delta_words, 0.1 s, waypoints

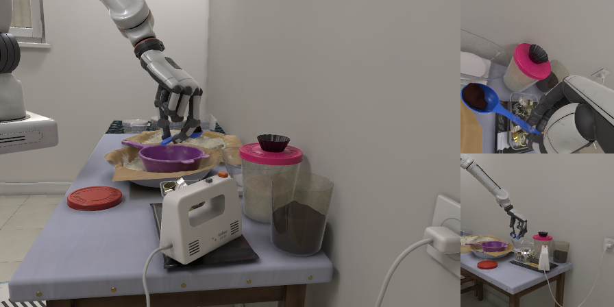R -127 197 902, -10 99 -4, 94 8 -34, 10, tips 21 48 177, 33 79 178, 9 80 178, -14 61 80, -31 59 73. Camera 395, 1 26 97, 100 -5 0

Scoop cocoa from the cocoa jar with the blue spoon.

R left 39 down 13 away 61 tipnear 5 ccw 1 tipleft 2 close 10t503515495i498492497m500495498r500500499l501500500
